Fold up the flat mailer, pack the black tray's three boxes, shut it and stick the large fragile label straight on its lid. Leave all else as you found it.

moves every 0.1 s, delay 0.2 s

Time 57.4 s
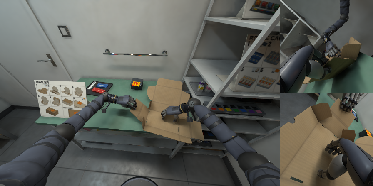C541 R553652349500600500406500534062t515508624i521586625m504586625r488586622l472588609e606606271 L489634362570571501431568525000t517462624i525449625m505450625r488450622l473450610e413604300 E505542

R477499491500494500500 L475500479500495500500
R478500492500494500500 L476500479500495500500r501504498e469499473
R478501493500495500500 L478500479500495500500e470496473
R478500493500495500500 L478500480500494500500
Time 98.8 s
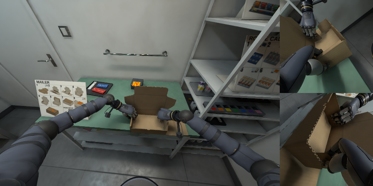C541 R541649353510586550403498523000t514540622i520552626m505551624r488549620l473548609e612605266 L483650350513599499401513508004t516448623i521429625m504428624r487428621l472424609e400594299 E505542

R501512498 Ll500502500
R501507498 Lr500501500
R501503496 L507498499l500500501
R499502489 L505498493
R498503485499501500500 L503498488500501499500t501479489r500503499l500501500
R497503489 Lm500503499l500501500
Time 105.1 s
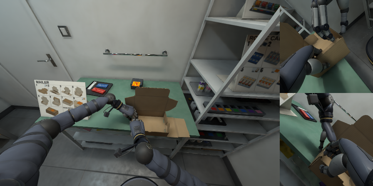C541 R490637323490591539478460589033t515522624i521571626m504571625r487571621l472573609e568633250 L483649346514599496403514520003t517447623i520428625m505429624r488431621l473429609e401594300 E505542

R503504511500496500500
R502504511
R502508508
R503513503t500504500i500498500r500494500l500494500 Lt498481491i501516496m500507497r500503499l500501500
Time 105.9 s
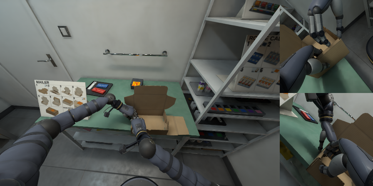C541 R491639329487590541475457587034t516523624i521574625m504571625r487567621l472569610e572632252 L483649347513599497403514520004t515448623i520429625m504430623r487432620l473429609e401594300 E505542

Rt499502500
Ri500490499l500499500 Lt502478489l500501500
Rt499500500r500499500
Rt499498500i500492499 Lt502481491i500513497m500505498r500501500
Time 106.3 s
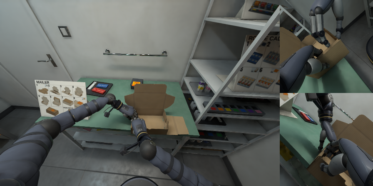C541 R491640329486589543475455586030t516527624i521576626m504569625r487565621l472568610e573632252 L483650347513599497403514520004t514449623i520429625m504431623r487433620l473430609e401594301 E505542

Ri499492500m500501500 Lt501485494i500511498m500504499
Rt499498500 Lt501488495i501509498m500503499l500499500
R503520502 Lt501489495i501508498m500502499r500501500
Rt500502500i500491500 Lt502490496i501507498m500501500r501500500
R503521503m500499500 Lt502490496
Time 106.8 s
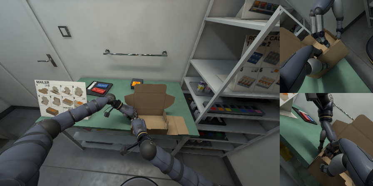C541 R491640329485589543475455586033t515525624i521576625m504570625r487564621l472567610e573632252 L483649347513599497403514520005t514450624i520429625m504430623r487432620l473430609e401594301 E505542

Rr500504501l500503500 Lt502491496i500506498m501500500r500499500
Rr500500501l500500499 Lt502491497i500505499r500499501
Rt500501500i499491499l500499500
Rt500499500m500501500r500498500 Lt502491497
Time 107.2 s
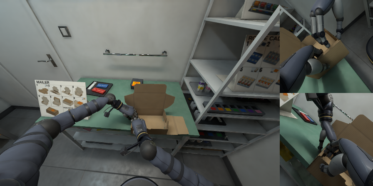C541 R491640329485589543475454585032t516525624i522576626m504569625r487565621l472567610e573632252 L483649347513599497403514520006t514450624i521429625m504430624r488432620l473430609e401594301 E505542

Ri499492499 Lm499500500r500501500
R502518502t499500500i499491500
R501507499494499496500t500505499i499489499m500499500 Lt503492497
R503493496492498496500t500506499
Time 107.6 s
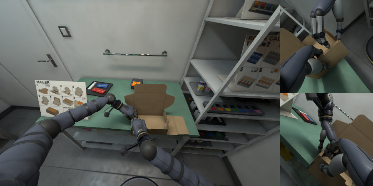C541 R491640329485589543475454585033t516525624i521577625m504570625r487565622l473566609e573632252 L483649347514599497403514520006t514450624i521428625m504429624r488432621l473430609e401594301 E505542

R519484495485503495500t500506499i500486499m500498500 Li500505499
R539481494479510494500t500503499i500492499r500499500 Li500505499m500499501
R550488494479513495500t500504500i500496500m500497500e504494513
R554497497482515496500t500504499i500496499m500497499
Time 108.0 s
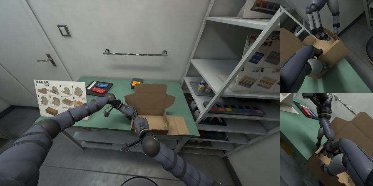C541 R500635325493596526477473594021t516530623i521565625m504568625r487565622l473566610e573631255 L483649346514599497403514520006t515450624i521428625m504429624r488432621l473430609e401594300 E505542

R556505500485516497500t499498502i500499501m500498501
R552511500488515499500t499497501i500501501m500500501
R535521500492510499500t500502500i500499500m500499500
R516528500497505499500t500501500i500499500m500499500
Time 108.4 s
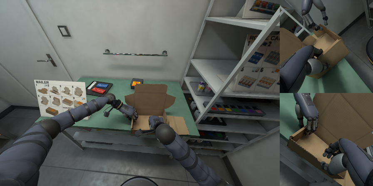C541 R523636324499600505498495600019t515530624i521563625m504566626r487564622l473566610e579630254 L483649346514599497403514520006t516449623i521428625m504428625r488432621l473430609e401594300 E505542

R504520500499502499500t500505499i500497499m500498499
R500508499t500499500i500501500m501500500
Rt500498500m500498500
Rt500497501i500502501
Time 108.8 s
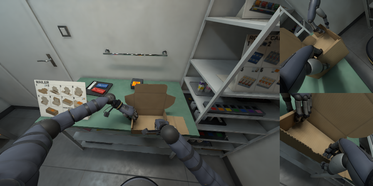C541 R527644324500600501503499600014t515533623i521561625m504564625r487564622l473566610e582630250 L483649347514599497403514520006t516449623i521427625m504428625r488432621l473430609e401594300 E505542

R499500497 L500500498
R495499486500503500500 L498500493500503500500
R491498475500506500500 L495500488500506500500
R493489480502505500500e494503495 L496500490
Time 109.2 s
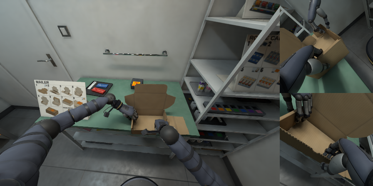C541 R527644323500600501503499600017t515530624i521563626m504563625r487564622l473566610e581630249 L483649346514599497403514521006t516449623i521427625m504428625r488432621l473430609e400594300 E505542

R498478493e497499507 L498500496500502500500
R502473500501500500500e495498514 Lt501494498
R501474500 L501500501
R500484499
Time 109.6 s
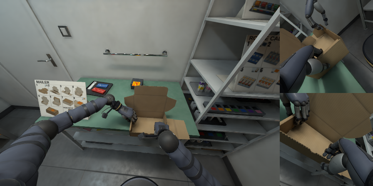C541 R525636317500600504509496600017t515530624i521563626m504563625r487564622l473566610e578631249 L482649343514599496405514526006t516449623i521427625m504428625r488432621l473430609e399594299 E505542

hold
hold
hold
hold
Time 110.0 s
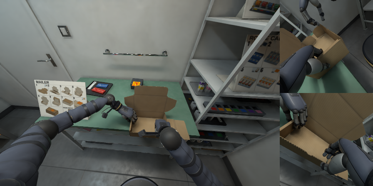C541 R525632316500600504509497600017t515530624i521563626m504563625r487564622l473566610e577631252 L482649343514599496405514526007t516449624i521427625m504428625r488432621l473430609e399594299 E505542

hold
Rt500492500i500508500m500508500r500508500l500508500 L503499499500495500500t501497499i500503500
Rt500484500i500516500m500513500r500516500l500513500 L506498499500489500500t500501500i500501500
Rt500476500i500524500m500519501r500524500l500523499 L506498499500487500500i500498500m500498500r500499500l500498500
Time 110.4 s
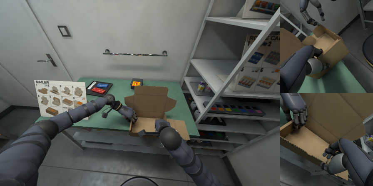C541 R525632316500600503509497600020t515529624i521564626m504564625r487565622l473567610e577631252 L483649343514599496404514523007t516449624i521427625m504428625r488432621l473430609e399594298 E505542

R503501499501500500500t500473500i500526500m500523501r501521501l499521498 L506494499500488500500t500502500i500496500m500497500r500497500l500497500
R522505494506498499500t500476499i500525499m500527500r501521500l500520495 L507474499500492501500t500503499i500495500m500495500r500496500l500495500
R542509489512497499500t500482499m500522500r500521499l501512495 L512457499501497502500t500512499i500492500m500492500r500494500l500492500e497480511
R551517487515497499500t500488498i500508499m500515499l500509495 L533465496501500508500t500530499i500485500m500484500r500487500l500485500
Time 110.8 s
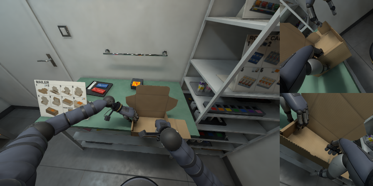C541 R526633316500600505508495600070t515504625i521591626m504586626r488589623l472592608e578631251 L485646342514599498401514508012t515452624i521425625m504426625r488429622l473427609e397594296 E505542

R550523486517499499500i500505499l500507496e566462433 L553488493501500513500t500537500i500479500m500480501r500484501l500483499
R546521477520502498500e562449437 L548514495501500510500t500529501i500485500r500486500l500489499
R542516466521505498500e555441446 L532532498i500495499m500494500r500493500l500498500
R533516465522506498500e533451454 L517539498i500503500m500502500r500500499
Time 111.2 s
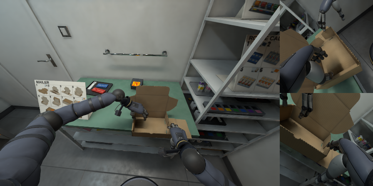C541 R549641309503595532507468595096t515488623i521606624m504606626r487607621l473602603e609615221 L501638341500600500400500507067t516487624i521404626m504405626r488412622l473409608e408588308 E505542

R526524473523506498500l499502499e508474460 L507537499i500506500m500506500r500504500l500503501
R523534481523506497500e495494475 L502534499i500506500m500507500
R518543491526503497500e487511491 L501526500i500507500m500507500r500502500
R512549498528499496500e478526501 L500517501i500505500m500505500
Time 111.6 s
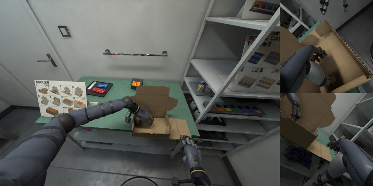C541 R563651299510579560512439578096t515488623i521606624m504606625r487607621l472604602e618601205 L507653341500600500400500507068t515492625i521409625m504409625r488413622l473411609e415595307 E505542

R506551503525497496500 L498512500t499499500i500501500m500500501
R503547508521498497500 L497512500t499493500i500502500m500501500
R501539515517499498500 Lt499488500i500504500m500502500
R501531521512499499500 Lt499485499i500506500
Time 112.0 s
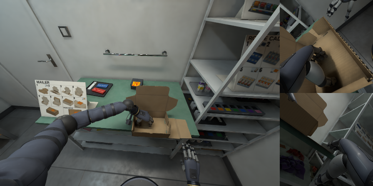C541 R567670300512550586507414550096t515488623i521606624m504606625r487607621l472605602e606615209 L508655341501600501400500507066t516494624i521413625m504413625r488414622l473412609e416596308 E505542

R502520530507500499500
R502511535503500499500 Lt499486499
R501505524501500500500 Lt499490500m500503500
Lt499493500i500505500
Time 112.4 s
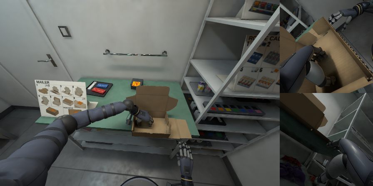C541 R567679310511538592505407537096t515488623i521606624m504606625r487607621l472605602e597623217 L508655341500600501400500507063t516492624i521413625m504413625r488414622l473412609e416596308 E505542

R500501501 Lt499495500i500504500
Lt499496500i500503500
Lt499497501m500501501
Lt499498501i500502501
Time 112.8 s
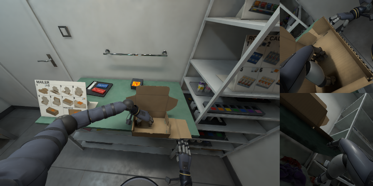C541 R567679314511537592505407537096t515488623i521606624m504606625r487607621l472605602e595625221 L508655341500600501400500507063t516492624i521414625m504414625r488414622l473412609e416596308 E505542

R500501502
hold
R500501503
Lt499497500
Lt499496500
hold
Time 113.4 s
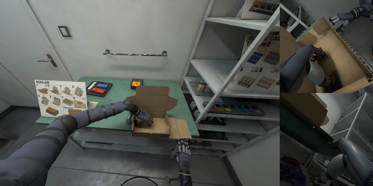C541 R567679314511537592505407537096t515488623i521606624m504606625r487607621l472605602e595625221 L508655341501600501400501507062t516492625i521415626m504415625r488414622l473412609e416596308 E505542

hold
Lt499497500
hold
hold
hold
Lt499498500
hold
Li500501500
hold
Lt499499500
hold
R500501501
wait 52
R501484504498500500500
R501468506495499500500
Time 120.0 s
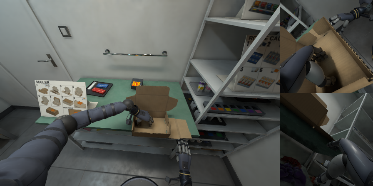C541 R567680314511537592505407537096t515488623i521606624m504606625r487607621l472605602e595625221 L508655341501600501400501507063t516492624i521415626m504415625r488414622l473412609e416596307 E505542

R499463505492499501500
R495464503490499501500
R486465503486500502500m501503499
R478467503482500502500
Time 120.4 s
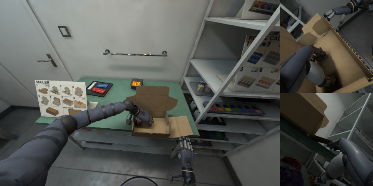C541 R567665315510548587506412547096t515488623i521606624m504604626r487607621l472605602e606617216 L508655341501600501400501507063t516493624i521415626m504415625r488414622l473412609e415596308 E505542

R475468503480499502500
R478469505481496502500m499500500
R485470508483490501500m500499500
R492471511486484500500i501502499
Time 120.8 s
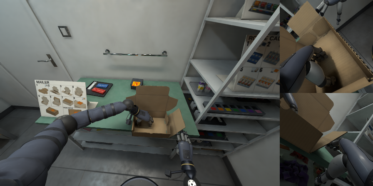C541 R557652316507570571507429570096t515488623i520605625m504607625r487607621l472605602e609613211 L508655341501600501400501507063t516492624i521415626m504415625r488414622l473412609e416596308 E505542

R496470512488483499500
R497472513489484499500e536463535
R496477512488487499500
R494483512486490498500i501502500
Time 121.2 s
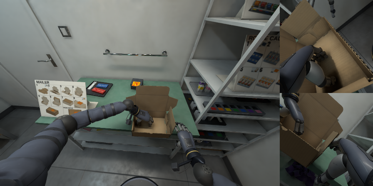C541 R554640319492582556488443581096t515488623i521605624m504606625r487607621l472605602e623601223 L508655341501600501400501507063t516492624i521415626m504415625r488414622l473412609e415596307 E505542

R491489511485492497500
R489492510484492496500
R489495510484491496500
R488497510485490496500
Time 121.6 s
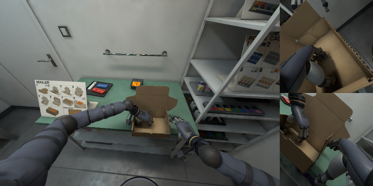C541 R551634323490593537475462589096t515488623i520606624m504606625r487607621l472605602e628593238 L508655341501600501400501507063t516493624i521415626m504415625r488414622l473412609e415596308 E505542

R488500510485489495500i503501499
R487503510485489495500
R488507509487488495500
R491511508489486494500
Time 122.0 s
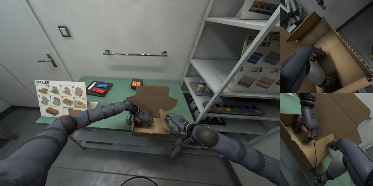C541 R546633326494599515459484590096t515488623i521606624m504606625r487607621l472605602e627592252 L508655341501600501400501507063t516493624i521415626m504415625r488414622l473412609e415596308 E505542

R497513508491485495500i502498501
R500512507493484496500i500498501
R504509507495483497500i498498501
R507507508496482497500i498500500m500501501
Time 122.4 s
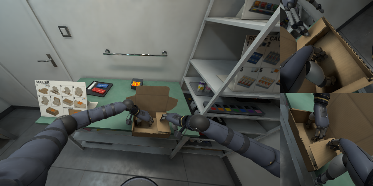C541 R544637328499600502442497582096t515488623i523606624m504606625r487607621l472605602e625591260 L508655341501600501400501507063t516492624i521415626m504415625r488414622l473412609e416596307 E505542

R508507509497482497500i499501500
R507507509497482498500
R506506509498482499500
R506506510499483499500
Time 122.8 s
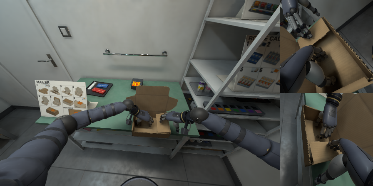C541 R547639330503600498423503563096t515488623i521606624m504607625r487607621l472605602e625588264 L508655341501600501400501507063t516492624i521415626m504415625r488414622l473412609e416596308 E505542

R506507510499483499500m500498500
R505507510499482499500
R504508511499482500500m500498501
R505509511499483501500
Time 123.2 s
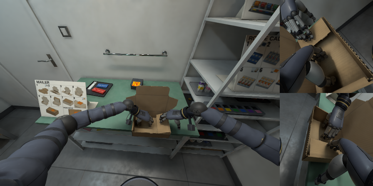C541 R549641334503600499409504541096t515488623i521606624m504607625r487607621l472605602e623587268 L508655341501600501400501507063t516492624i521415626m504415625r488414622l473412609e416596308 E505542

R505510512500483502500
R505510511500484502500
R503507508500490501500m499498500
hold
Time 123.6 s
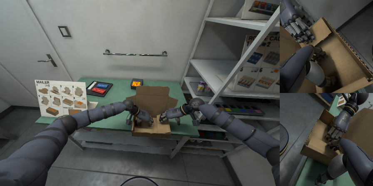C541 R550643338500600500401500515096t515488623i521606624m505607626r487607621l472605602e619589273 L508655341501600501400501507063t516492624i521415626m504415625r488414622l473412609e416596308 E505542

hold
hold
hold
hold
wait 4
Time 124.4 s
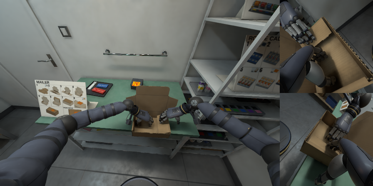C541 R551644339499600500400499509096t515488623i521606624m504606625r487607621l472605602e618590275 L508655341501600501400501507063t516492624i521415626m504415625r488414622l473412609e416596308 E505542

hold
R501503502
Rm499499501
hold
hold
hold
Rm499499500
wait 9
Rm499498500
hold
hold
hold
hold
hold
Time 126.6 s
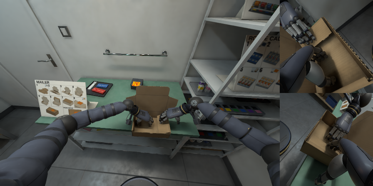C541 R551644339500600500400500509096t515488623i521606624m504606625r487607621l472605602e618590275 L508655341501600501400501507063t516492624i521415626m504415625r488414622l473412609e416596308 E505542

hold
Rm500498501
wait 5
Rm499498501
hold
hold
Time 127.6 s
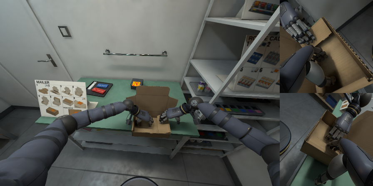C541 R551644339500600500400500510096t515488623i521606624m504606625r487607621l472605602e618590275 L508655341501600501400501507063t516492624i521415626m504415625r488414622l473412609e416596308 E505542

hold
hold
hold
hold
Rm499498500
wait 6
R495503503500499500500t500508501i500494501m500499500r500496500l500497501
R489505505500498500500t500517501i500484501r500488500l500491505
R486506505499497500500t500517501i500489501m500501500r500488500
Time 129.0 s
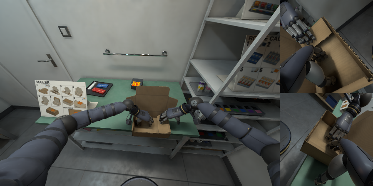C541 R551644339500600500400500510096t515488623i521606624m504606625r487607621l472605602e618590275 L508655341501600501400501507063t516492624i521415626m504415625r488414622l473412609e416596308 E505542

R487506505t500508501i500499501m500499500r500494500l500496502e492501510
R492504503500499499500t500500501i499502501m500498500
R498502502t500500501i499499501m500497500
Rl500502499
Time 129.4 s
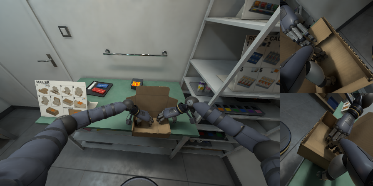C541 R545646340500600500400500506082t515504624i521597626m504606625r487596622l472596607e614591278 L508655341501600501400501507063t516492624i521415626m504415625r488414622l473412609e416596307 E505542

Rt500505500i500495500m500496500r500498500l500501500
Ri500495500
Rr500498500
R501502501t500503500i500494500m500497500r500497500l500499501
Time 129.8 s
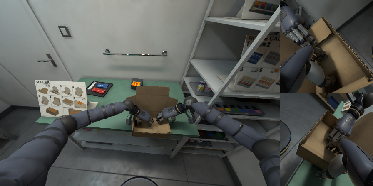C541 R545646340500600500400500506078t515506625i521596626m504602625r488595622l473595607e614591279 L508655341501600501400501507063t516492624i521415626m504415625r488414622l473412609e416596308 E505542

R503504501500500502500t500503500i500494500m500497500r500497500l500498501
R506507502500500505500t500503500i500494501r500497500l500497501
R508508502500500506500t500503499i500494500m500497500r500497500l499498501
R508508501500500506500t500503499i500493500m500497500r500497500l499498501
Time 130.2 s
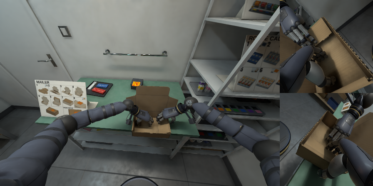C541 R546646340498600500400498506071t515509625i521594625m504598625r488592622l473593608e614591278 L508655341501600501400501507063t516492624i521415626m504415625r488414622l473412609e416596307 E505542

R507508501500500506500i500493500r500497500l500498501
R507508501500500506500t500504500i500492500m500496500r500495500l500496501
R505506501500500504500t500504500i500492500m500496500r500495500l500496500
Rt500504500i500492500m500496500r500499500l500497500
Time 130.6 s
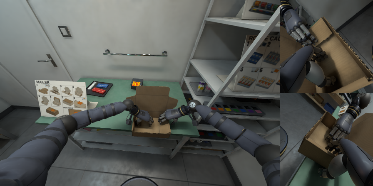C541 R548650340487599501401487506064t515513624i521591625m504595625r488589622l473590609e615594274 L508655341501600501400501507063t516492624i521415626m504415625r488414622l473412609e416596307 E505542

R501500502t500504500i500492500m500496500r500499500l500498500
Rt500504500i500492500r500499500l500497500
Rm500497500r500499500
R501500502t500503500i500492500m500497500r500499500l500497500
